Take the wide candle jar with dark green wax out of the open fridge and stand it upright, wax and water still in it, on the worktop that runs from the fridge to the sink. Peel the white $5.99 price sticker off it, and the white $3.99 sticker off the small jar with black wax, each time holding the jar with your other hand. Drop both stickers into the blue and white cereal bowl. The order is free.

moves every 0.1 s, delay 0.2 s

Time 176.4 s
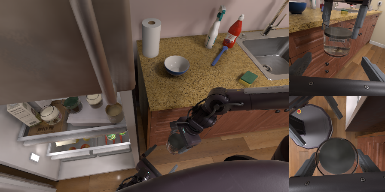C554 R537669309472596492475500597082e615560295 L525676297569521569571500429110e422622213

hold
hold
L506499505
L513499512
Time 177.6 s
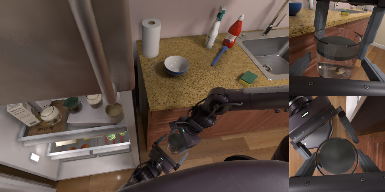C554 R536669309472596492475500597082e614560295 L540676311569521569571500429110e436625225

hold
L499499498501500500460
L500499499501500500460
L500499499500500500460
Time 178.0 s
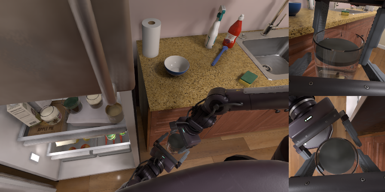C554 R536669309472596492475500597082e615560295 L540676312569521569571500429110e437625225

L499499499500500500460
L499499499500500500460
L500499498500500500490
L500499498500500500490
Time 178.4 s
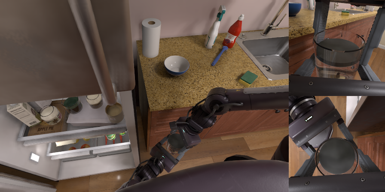C554 R536669309472596492475500597082e614560295 L540676312569521569571500429082e437625225

L500499498500500500490
hold
hold
hold
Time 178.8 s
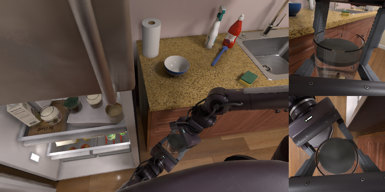C554 R536669309472596492475501597082e615560295 L540676312569521569571500429082e437625225

hold
R499499499501500500526
hold
hold
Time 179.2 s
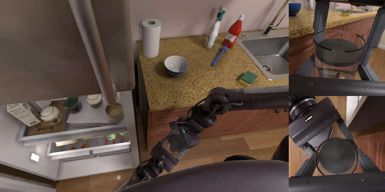C554 R536669309472596492475500597082e614560295 L540676312569521569571500429082e437625225

hold
L499498499
hold
hold
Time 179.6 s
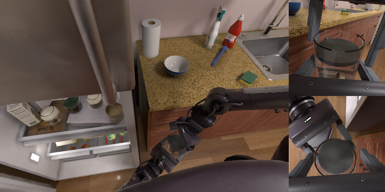C554 R536669309472596493475500597108e615560295 L540676312569521569571500429082e437625225

hold
R499494499
R499485499
R500477498498501500460
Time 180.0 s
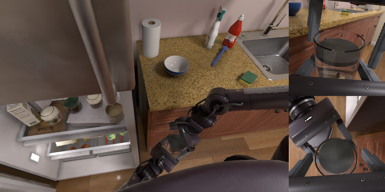C554 R536668309472596493475500597108e615560294 L540676312569521569571500429082e437625225

R501474497495502501460
R502479498492504501460
R504489497487505501500
R504495497484506502500
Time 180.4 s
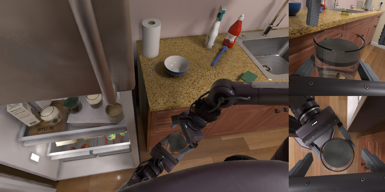C554 R537658309471595487478506597108e617557291 L540676312569521569571500429082e437625225

R504496498483507502500
R504495498483507502460 L497499496500502500500
R504495497483507502460 L494499491500505500500
R504495496484507501460 L489498485501508499500
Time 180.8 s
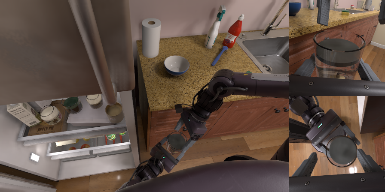C554 R539656308465588467487531594073e615558293 L540676311570521568570500428082e436625225

R504495497484507501460 L484497479501511499500
R504495498484507502463 L481498475500514500500
R503496498484507502500 L480499473500516500500
R503498496484508502500 L480499474500515499500
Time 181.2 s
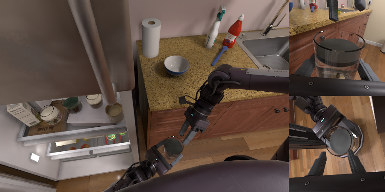C554 R541654307459576450496553585032e613559297 L534676303580521556557500418082e424623226

R502501495484509503500 L481499475500514499500
R501504494485509504500e492504508 L485498479501511500500
R500507493486510504500e493506508 L489498485501508500500
R498509493487511505500e495511504 L493498490500505499500
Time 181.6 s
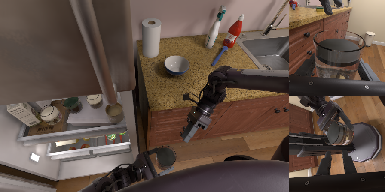C554 R543655306448560439503572569024e611561300 L526676293590521539540500408082e413618227

R497512491487511505500
R497513491487511505500
R497512492488512505500
R496512492488512505500
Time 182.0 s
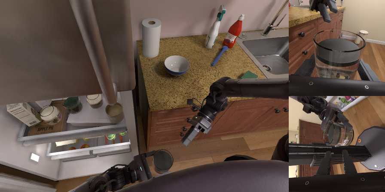C554 R542660303434543438508585552024e609567301 L524676291591521535535500407082e411616228

R497512492487511505500
R497512493487511505500
R497513493488512505500
R497513493488512505500
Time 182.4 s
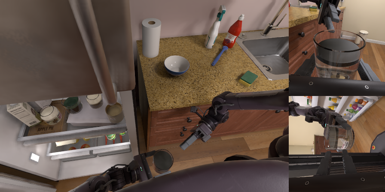C554 R541665301423528443508593535024e607572300 L524676291591521535536500407082e411616228

R498513493487512505500
R498512494487512505500
R498511494488511505500
R498510495491509504500
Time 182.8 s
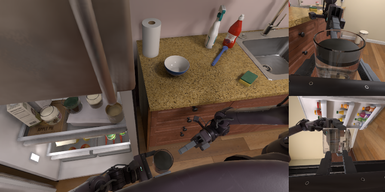C554 R540671298412511454505599514024e606583296 L524676291591521535536500407082e411616228

R498507496494506503500
R498504497496504501500
hold
hold
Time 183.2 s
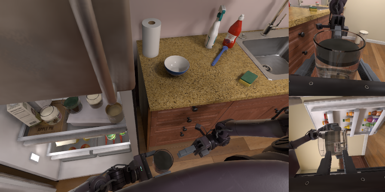C554 R539675297407500464500600501024e604592290 L524676291591521535536500407082e411616228

hold
hold
hold
R500499499
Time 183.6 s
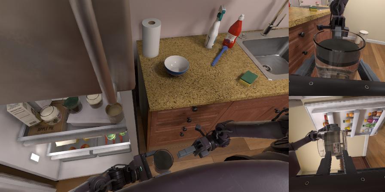C554 R539675297406500465500600500024e604592289 L524676291591521535536500407082e411616228

hold
hold
hold
R491499496
R484499493
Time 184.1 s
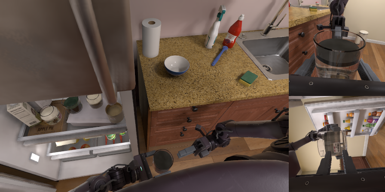C554 R539675297406500465500600500024e604592289 L524676291591521535536500407082e411617228

R481499491
R482499492
R486499494
R492500496 L500498499
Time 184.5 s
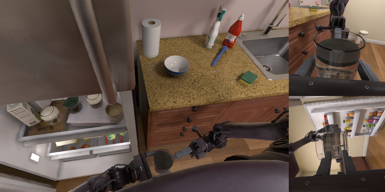C554 R533675295406500465500600500024e605594287 L524676291591521535536500407082e411616228

R494499497
R494499497
hold
R496499497
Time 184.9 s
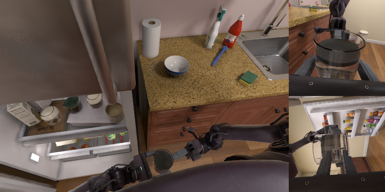C554 R530675293406501465501600500024e605594287 L524676291591521535536500407082e411616228

R496499497500500500497
L502498499
hold
hold
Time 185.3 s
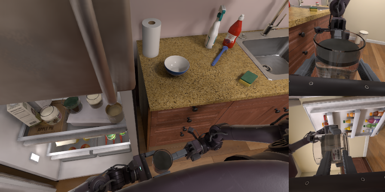C554 R529675293406501465501600500024e605595287 L524676291591521535536500407082e411616228

R497499497500500500496
hold
R497499498500500500497
hold
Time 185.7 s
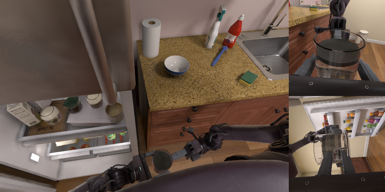C554 R529675293406500465500600500020e605595286 L524676291591521535536500407082e411616227

R497499498500500500497
hold
R497499497
R497497497501499500496
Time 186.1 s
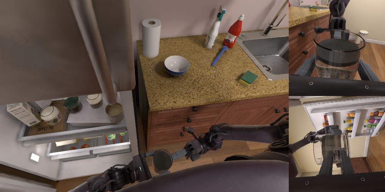C554 R529675293406500465500600500017e604595287 L524676291591521535536500407082e411616228

R497494497501499500509
R497492497500500500500
R497492497
R497492497
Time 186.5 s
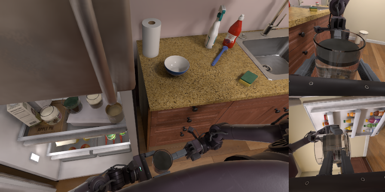C554 R529674293406500465500600500017e606593286 L524676291591521535536500407082e411616227

R497492498
R497492498
R497491498
R497490497
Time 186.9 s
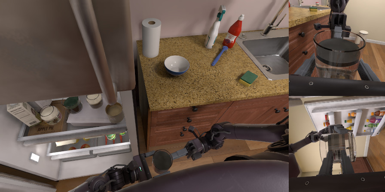C554 R529671293406500465500600500017e608591285 L524676291592520535536500407082e411616228

R497489497
R498488497
R498489498
R497493498
